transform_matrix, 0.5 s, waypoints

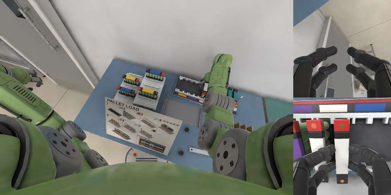R 576 -440 87, -2 -8 -100, 36 93 -8, 18, tips 18 -17 146, 18 17 146, -18 16 146, -18 -17 146. L 399 518 383, 38 32 -87, -65 76 0, 17, tips 18 16 146, 18 -17 147, -18 -17 146, -18 16 146. Base. Head 0 62. Camera 98 0 820, 47 0 -88, 0 -100 0
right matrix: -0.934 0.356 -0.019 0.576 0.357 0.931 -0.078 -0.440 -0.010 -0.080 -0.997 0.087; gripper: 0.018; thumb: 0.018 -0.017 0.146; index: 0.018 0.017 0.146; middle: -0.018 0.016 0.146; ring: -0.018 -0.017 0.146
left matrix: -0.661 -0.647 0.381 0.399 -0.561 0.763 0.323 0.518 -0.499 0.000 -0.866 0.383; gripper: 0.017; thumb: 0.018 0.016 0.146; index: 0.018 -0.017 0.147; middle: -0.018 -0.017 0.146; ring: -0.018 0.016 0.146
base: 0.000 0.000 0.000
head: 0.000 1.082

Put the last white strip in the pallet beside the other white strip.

right matrix: -0.934 0.358 -0.017 0.576 0.358 0.930 -0.077 -0.440 -0.012 -0.078 -0.997 0.087; gripper: 0.023; thumb: 0.018 -0.019 0.146; index: 0.018 0.020 0.146; middle: -0.018 0.019 0.146; ring: -0.018 -0.020 0.147
left matrix: -0.661 -0.647 0.381 0.399 -0.561 0.763 0.323 0.519 -0.499 0.000 -0.867 0.383; gripper: 0.016; thumb: 0.018 0.016 0.147
base: 0.001 0.000 0.000
head: 0.003 1.081
